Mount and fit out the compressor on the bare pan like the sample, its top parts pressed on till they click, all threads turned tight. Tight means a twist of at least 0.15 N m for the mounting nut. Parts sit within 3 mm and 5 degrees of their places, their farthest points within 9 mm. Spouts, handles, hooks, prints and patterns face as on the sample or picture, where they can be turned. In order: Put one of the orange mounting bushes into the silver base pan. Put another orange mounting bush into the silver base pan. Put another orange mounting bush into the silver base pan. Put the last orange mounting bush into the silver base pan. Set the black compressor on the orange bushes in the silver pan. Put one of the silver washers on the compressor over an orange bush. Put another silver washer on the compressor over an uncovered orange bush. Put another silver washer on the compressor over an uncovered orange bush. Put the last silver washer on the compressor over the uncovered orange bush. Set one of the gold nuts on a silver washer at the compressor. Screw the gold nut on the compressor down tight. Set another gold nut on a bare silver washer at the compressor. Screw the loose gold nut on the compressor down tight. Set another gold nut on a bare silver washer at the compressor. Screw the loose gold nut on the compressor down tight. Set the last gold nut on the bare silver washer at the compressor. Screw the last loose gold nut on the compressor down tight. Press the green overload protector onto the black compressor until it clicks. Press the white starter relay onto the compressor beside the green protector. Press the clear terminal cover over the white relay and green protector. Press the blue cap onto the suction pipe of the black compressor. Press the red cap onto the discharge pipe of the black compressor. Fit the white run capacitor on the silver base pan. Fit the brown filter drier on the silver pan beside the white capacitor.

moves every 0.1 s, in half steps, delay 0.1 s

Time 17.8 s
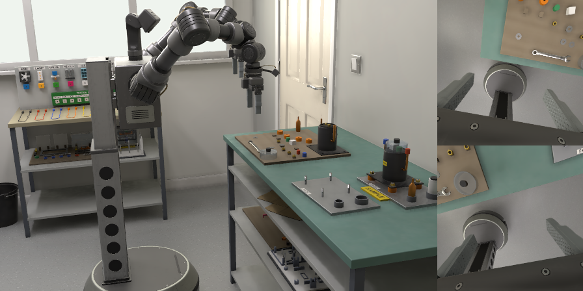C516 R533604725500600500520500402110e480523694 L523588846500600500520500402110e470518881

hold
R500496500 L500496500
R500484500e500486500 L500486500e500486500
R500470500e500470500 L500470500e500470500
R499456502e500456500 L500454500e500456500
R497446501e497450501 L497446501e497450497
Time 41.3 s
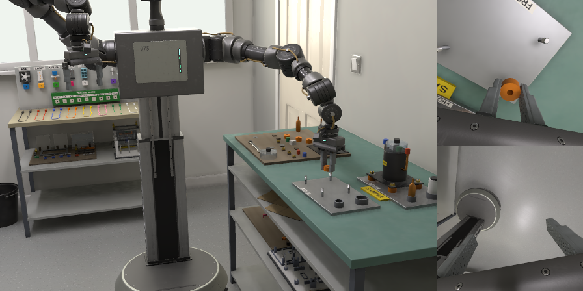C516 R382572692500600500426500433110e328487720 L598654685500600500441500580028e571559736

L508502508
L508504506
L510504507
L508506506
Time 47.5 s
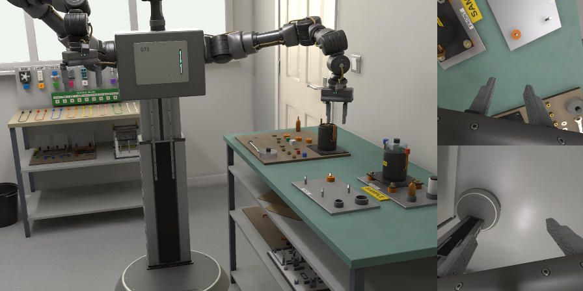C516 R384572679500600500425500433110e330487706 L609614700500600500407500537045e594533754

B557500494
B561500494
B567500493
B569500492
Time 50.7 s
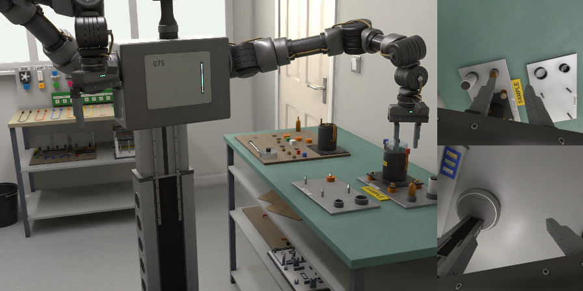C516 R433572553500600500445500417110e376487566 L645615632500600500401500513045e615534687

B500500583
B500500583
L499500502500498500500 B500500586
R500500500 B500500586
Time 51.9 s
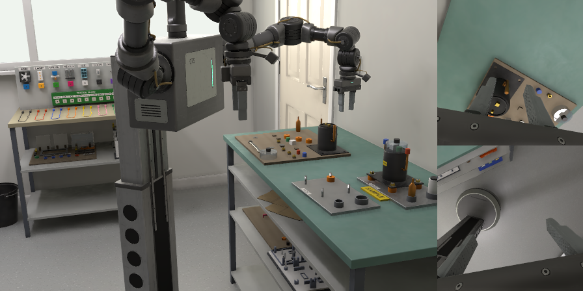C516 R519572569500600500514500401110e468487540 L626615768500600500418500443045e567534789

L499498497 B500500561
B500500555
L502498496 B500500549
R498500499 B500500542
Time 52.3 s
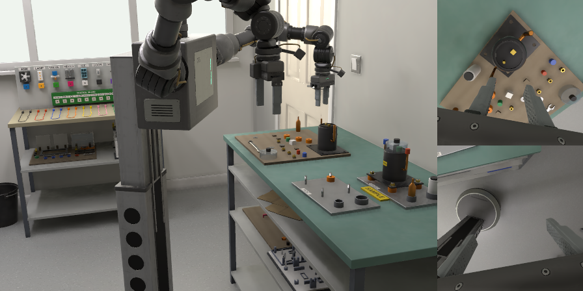C516 R537572581500600500531500405110e490487544 L607615796500600500429500430045e547534806

B500500534
R499500497 B500500526
L501500498500502500500 B500500518
R497500497 B500500510
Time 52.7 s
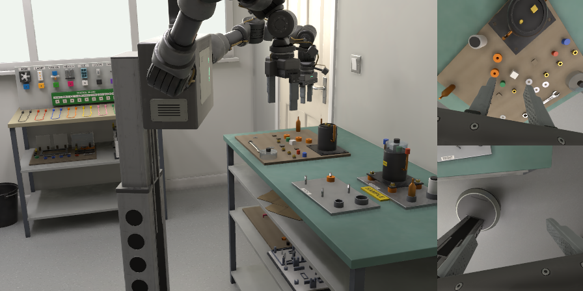C516 R545572589500600500539500408110e500487547 L595615809500600500436500423045e536534812

R497500497 L502498496
hold
hold
hold
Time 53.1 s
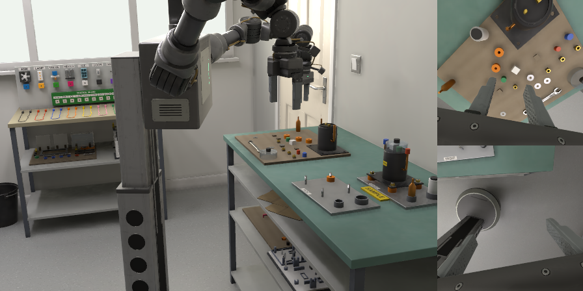C516 R545572590500600500540500409110e501487547 L594614811500600500436500423045e535534813

hold
L496514514500492500500
L491532527500484500500
L486556542500474500500
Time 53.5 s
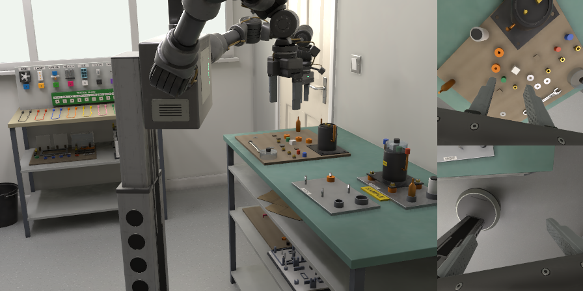C516 R545572589500600500540500409110e501487547 L594616812500600500439500421045e535535813

L484572552500468500500
L481586559500464500500
L481588559501464498500
L482588562501462498500
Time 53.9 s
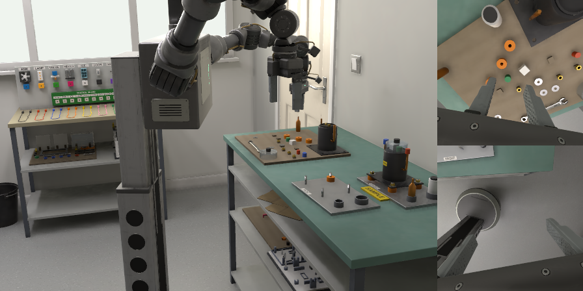C516 R545572590500600500540500409110e501487547 L590631822499600500457499410045e533544816

L483586560501462498500
L483580556500464500500
L483576549500468500500
L490560535501480498500
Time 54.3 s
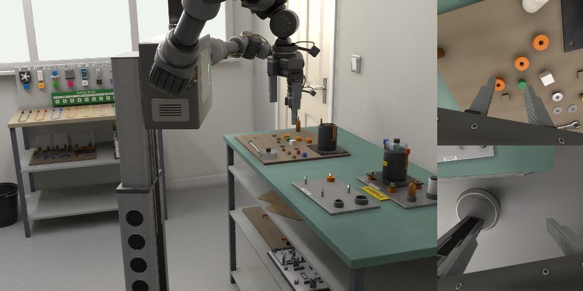C516 R545572590500600500540500409110e501487547 L587648834499600500482499402045e535554815

L494546519501490498500
L499524506
L500508500
hold
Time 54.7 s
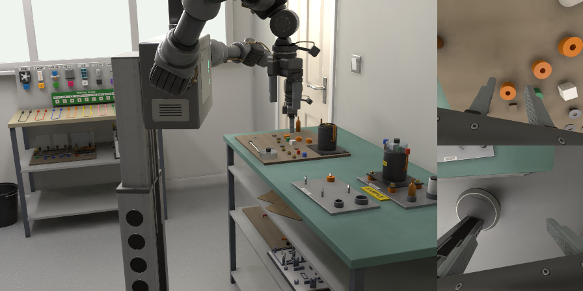C516 R545572590500600500540500409110e501487547 L586656838500600500489500401045e536558814

hold
hold
L487510501
L473520502
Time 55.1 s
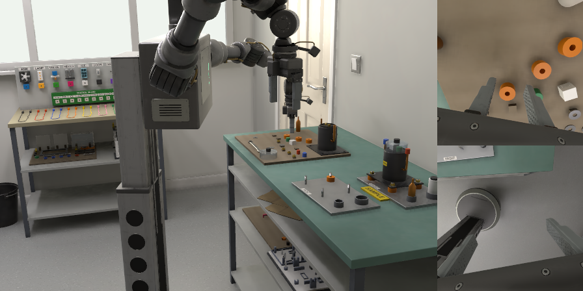C516 R545572590500600500540500409110e501487547 L586656838500600500489500401045e535558815

L466526503
L473524502
L484522502
L496518500
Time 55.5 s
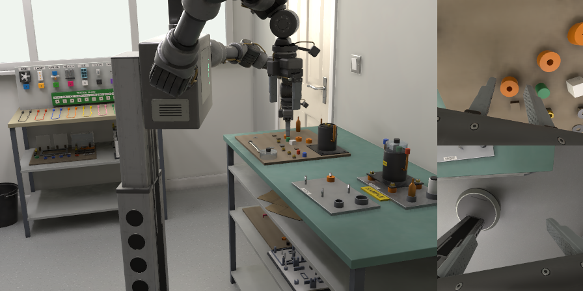C516 R545572590500600500540500409110e501487547 L580661838500600500489500401045e531560817

L501512498
hold
hold
L499498502500500500480
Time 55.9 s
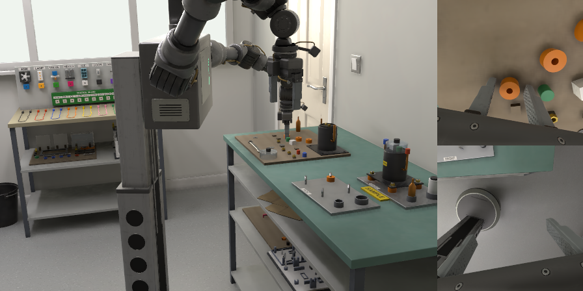C516 R545572590500600500540500409110e501487547 L580663838500600500489500401045e531561817

hold
hold
hold
hold
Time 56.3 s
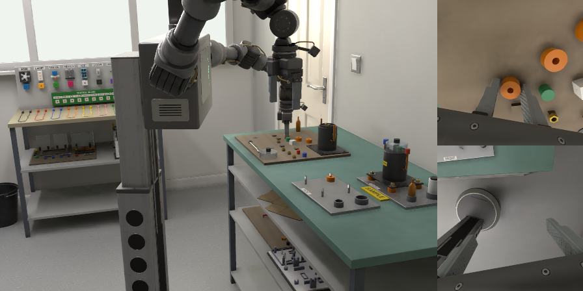C516 R545572590500600500540500409110e501487547 L580663838500600500489500401027e531561817

hold
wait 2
L500476496
L499452487500502500500
L497450455500512500500
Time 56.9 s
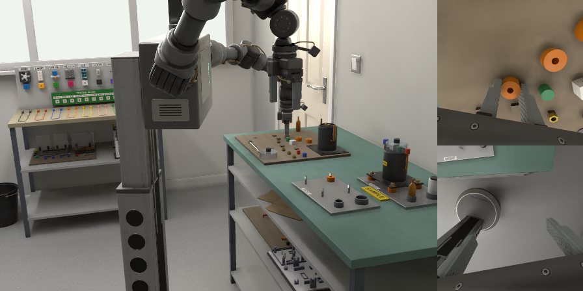C516 R545572590500600500540500409110e501487547 L580660838500600500488500401027e529558818

L496466418500524500500
L496482392500532500500
L498490384500534500500
L498494384499534502500e509488493
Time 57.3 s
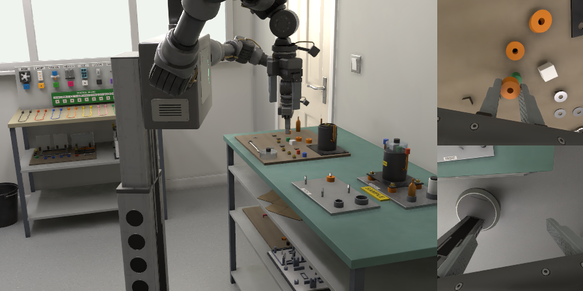C516 R545572590500600500540500409110e501487547 L579654821500600500472500404027e526555821

L498496384499536502500e525488487
L497496386499536502500
L496496383500536500500
L496496383500534500500
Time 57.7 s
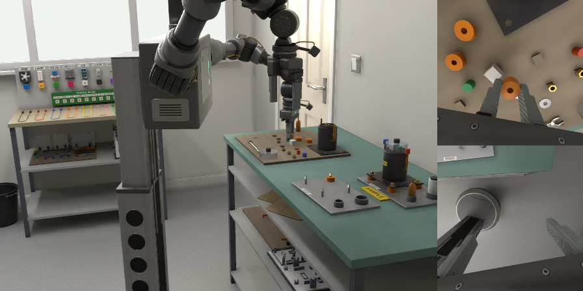C516 R545572590500600500540500409110e501487547 L579653798500600500449500414027e531553817

L496496383500534500500
L496496383497534501500e556498461
L498496384497534501500e562494452
L498494384499534502500
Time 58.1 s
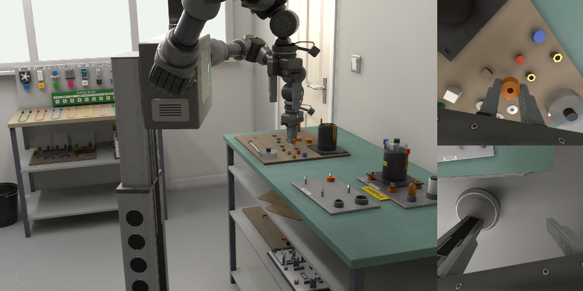C516 R545572590500600500540500409110e500487547 L578653775500600500431500428027e542553810

L498494384500534500500
L497496386500534500500
L497496386500534500500
L497496386497534501500e563496418
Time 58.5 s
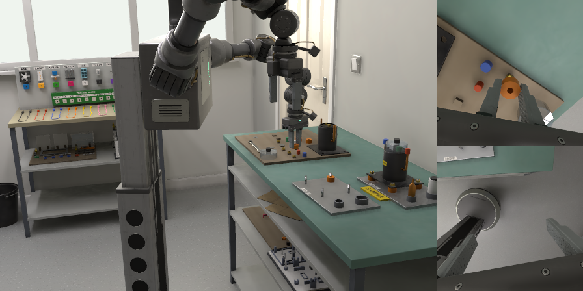C516 R545572590500600500540500409110e500487547 L578652751500600501415500447027e555553796

L497496386497534501500e559498414
L497496386500536500500e558500405
Re500500500 L496496383500536500500e552504398
L498494384500534500500e547500396
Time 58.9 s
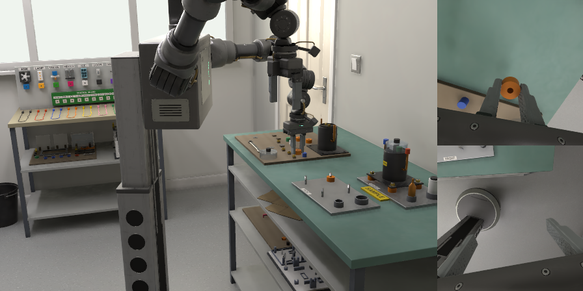C516 R545572590500600500540500409110e500487547 L577651728500600500405500469027e567553777

L498494384498534499500e541500394
L495496385498534499500
L497494386500534500500
L498494384500534500500
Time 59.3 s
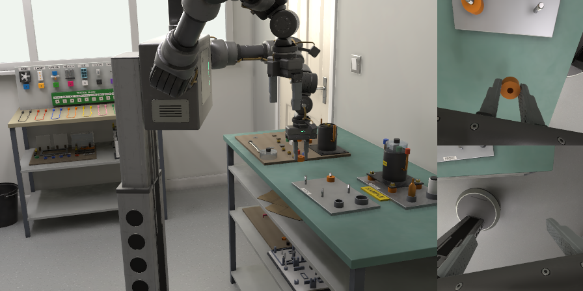C516 R545572589500600500540500409110e500487547 L576650705500600500400500492027e574553756

L495496385500534500500
L495496389498534499500
L497498401498530499500e503496401
L499510432500520500500
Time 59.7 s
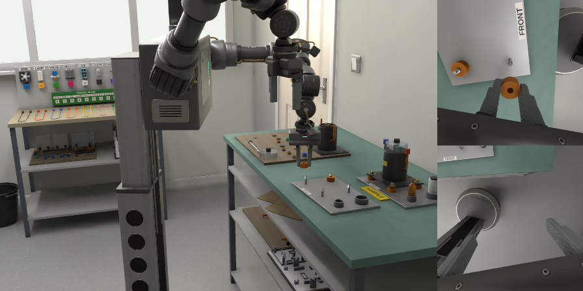C516 R545572589500600500540500409110e500487547 L576649685500600500401500513027e575554739

L501520463500512500500
L499518487
hold
hold
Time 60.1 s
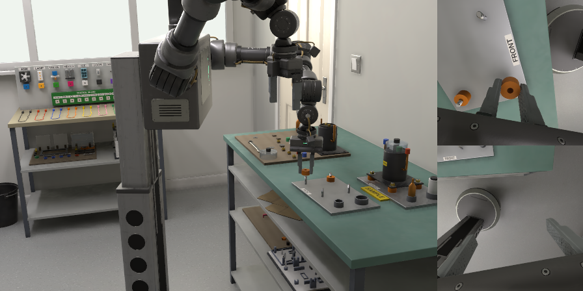C516 R545572589500600500540500409110e501487547 L576652675500600500403500524027e575555728

L499500502
hold
L499500502
L501502507
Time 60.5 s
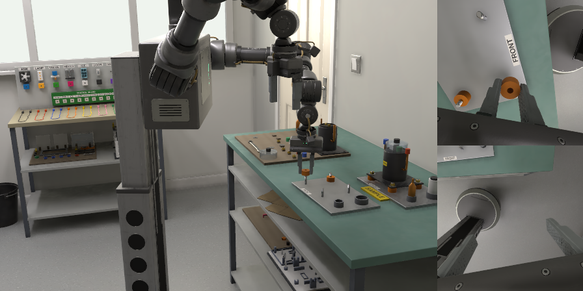C516 R545572589500600500540500409110e501487547 L576652675500600500403500523027e575555729

L502502510
L502504512
L502502512
L502504512
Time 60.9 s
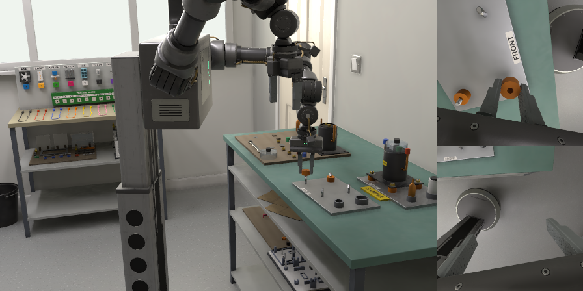C516 R545572590500600500540500409110e501487547 L576653677500600500403500523027e575556731

L502502512
L502504512
L503504512
L502504512
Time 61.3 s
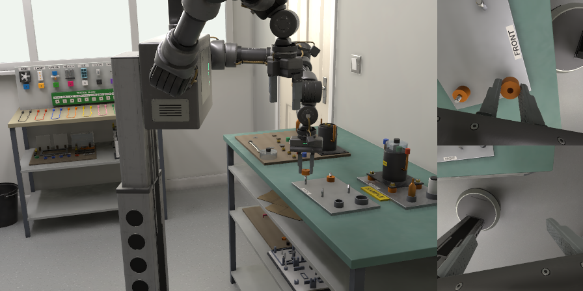C516 R545572589500600500540500409110e501487547 L576653679500600500403500523027e575556733

L502504510
L501506507
L500510504
L499512502
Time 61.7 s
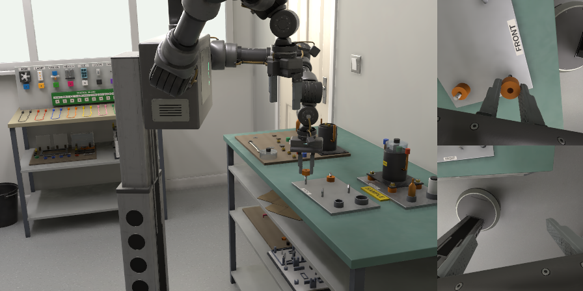C516 R545572590500600500540500409110e501487547 L577654681500600500403500523027e575557734

L499512502
L500510500
L500510500
L500510500
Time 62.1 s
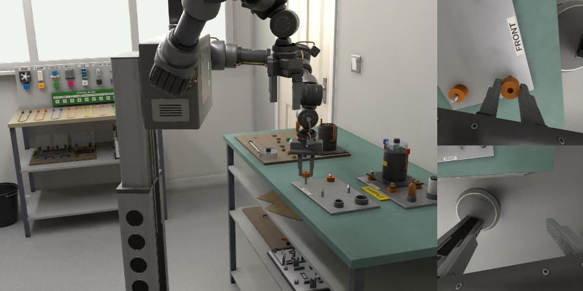C516 R545572590500600500540500409110e501487547 L577657681500600500403500523027e575559734

L500512500
L500512500
L500512500
L500510500
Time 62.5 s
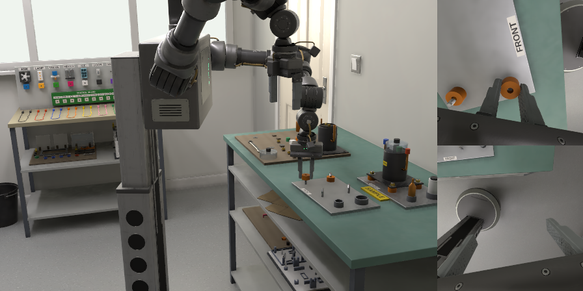C516 R545572590500600500540500409110e501487547 L577659681500600500403500523027e575560733

L500510500
L500512500
L500512500
L498512499
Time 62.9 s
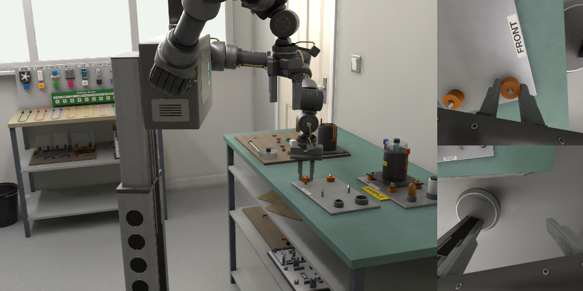C516 R545572590500600500540500409110e501487547 L577662681500600500403500523027e575562733

L498510499
L500510500
L500510500
L500512500
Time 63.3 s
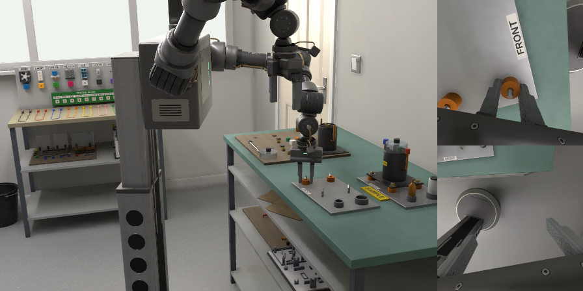C516 R545572589500600500540500409110e501487547 L577664681500600500403500523027e575564733

L500500500
hold
hold
hold
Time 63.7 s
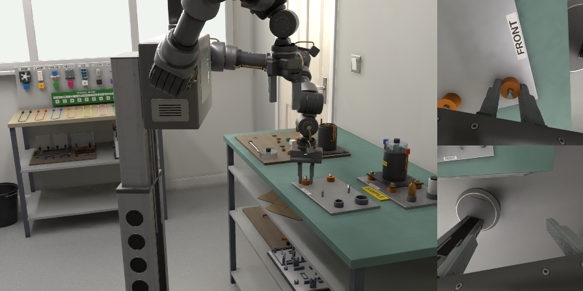C516 R545572590500600500540500409110e501487547 L577664681500600500403500523027e575564733

hold
hold
L499500502500500500512
L499496502
